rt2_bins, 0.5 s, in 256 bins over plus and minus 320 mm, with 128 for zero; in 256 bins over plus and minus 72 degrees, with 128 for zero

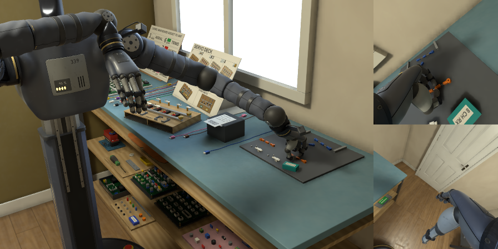R 435 73 1168, 0 0 -100, 100 0 0, 96, tips 15 -12 123, 21 106 124, 4 106 125, -13 107 122, -28 104 102. L 458 682 804, 0 0 -100, 7 -100 0, 3, tips 18 -33 107, 19 -57 107, 7 -44 64, -10 -42 57, -22 -41 52. Base. Camera 1408 -343 1544, -79 47 -40, 53 85 -5

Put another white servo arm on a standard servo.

0 128 128 128 128 128 128 0 128 128 128 128 128 128 128 128 128 128 128 128 128 128 128 128 128 128 128 128 128 223 128 129 128 128 126 128 128 128 132 128 129 131 128 129 131 128 128 128
